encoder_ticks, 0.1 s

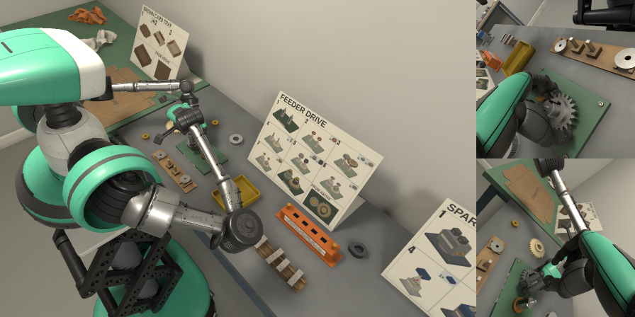R joints 53 41 -56 135 64 -61 -9, 334 47 204, 27 23 -94, 4 97 25, 10, tips 15 29 124, 15 64 125, 6 44 74, -10 41 66, -21 39 59. L joints 51 43 -58 94 97 -81 -78, 413 112 37, 2 -2 -100, 45 89 -1, 59, tips 16 -8 125, 26 -82 125, 5 -82 126, -10 -43 56, -22 -42 51. Torso joints 320. Base. Camera -30 -687 938, 43 51 -75, 76 -65 0
2649,2519,1414,3585,2778,1357,1941,10,15,29,124,15,64,125,6,44,74,-10,41,66,-21,39,59,2624,2538,1383,3113,3149,1129,1159,59,16,-8,125,26,-82,125,5,-82,126,-10,-43,56,-22,-42,51,320,0,0,2048

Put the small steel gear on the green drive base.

2649,2519,1414,3585,2778,1358,1941,10,15,29,124,16,64,125,6,44,75,-10,41,66,-21,39,59,2626,2538,1385,3115,3151,1127,1161,67,16,-3,125,24,-88,125,6,-88,126,-10,-42,58,-22,-42,52,320,0,0,2048
